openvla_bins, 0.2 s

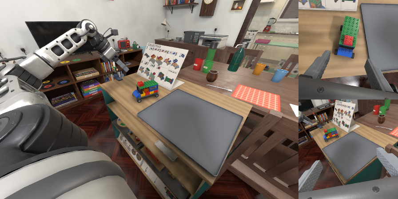R 309 25 48, -17 -23 96, 98 -16 14, 110. L -135 -173 575, 53 48 70, 47 52 -71, 70. Base. Head 46 36. Camera 429, 0 -81 -59

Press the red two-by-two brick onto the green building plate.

done
